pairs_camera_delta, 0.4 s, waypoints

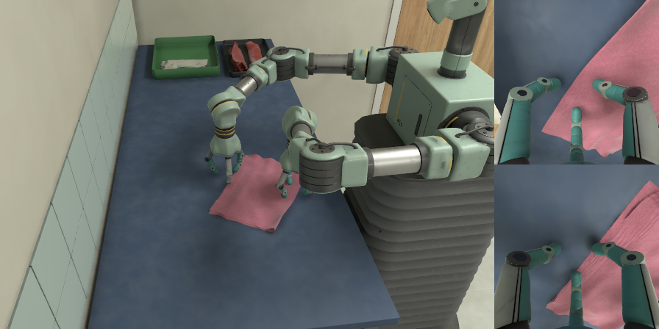R -65 27 1384, 0 80 60, 95 19 -25, 55, tips 0 -36 147, 31 17 146, -31 17 146. L 140 74 1322, -1 79 61, -75 40 -53, 56, tips 0 36 147, 31 -18 146, -31 -18 146. Base. Camera 874, 0 -80 -61

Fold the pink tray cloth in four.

R: position x=+1 y=+2 z=+2 rotation rx=+0.1 ry=+0.0 rz=+0.0 grip=+1 thumb thumb_x=+0 thumb_y=+0 thumb_z=+0 index index_x=+0 index_y=+0 index_z=+0 middle middle_x=+0 middle_y=+2 middle_z=+1 | L: position x=+4 y=+2 z=-1 rotation rx=-0.2 ry=+0.1 rz=-0.1 grip=+1 thumb thumb_x=+0 thumb_y=+0 thumb_z=+0 index index_x=+0 index_y=+0 index_z=+0 middle middle_x=+1 middle_y=+0 middle_z=+0 | base forward=+0 left=+0 turn_left=+0.0
